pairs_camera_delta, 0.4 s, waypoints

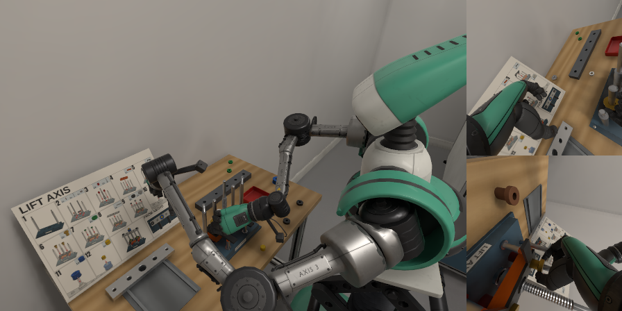R -55 217 850, -60 13 79, -71 36 -60, 15, tips 15 26 124, 15 67 126, 6 45 63, -10 43 55, -22 42 50. L -191 142 799, -1 85 52, 31 50 -81, 66, tips 16 -6 124, 24 -87 125, 7 -88 125, -10 -40 66, -22 -40 59. Base. Camera 1498, 1 -86 -51

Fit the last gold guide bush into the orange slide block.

R: position x=+0 y=+10 z=+6 rotation rx=-0.1 ry=+0.0 rz=-0.2 grip=-15 thumb thumb_x=+2 thumb_y=+11 thumb_z=-2 index index_x=+1 index_y=-11 index_z=-3 ring ring_x=+0 ring_y=+0 ring_z=+0 little little_x=+0 little_y=+0 little_z=+0 | L: position x=+1 y=+0 z=+0 rotation rx=-0.3 ry=+0.1 rz=-0.5 grip=-1 thumb thumb_x=+0 thumb_y=+0 thumb_z=+0 index index_x=+0 index_y=+0 index_z=+0 middle middle_x=+0 middle_y=+0 middle_z=+0 ring ring_x=+0 ring_y=+0 ring_z=+0 little little_x=+0 little_y=+0 little_z=-1 | base forward=+0 left=+0 turn_left=+0.0
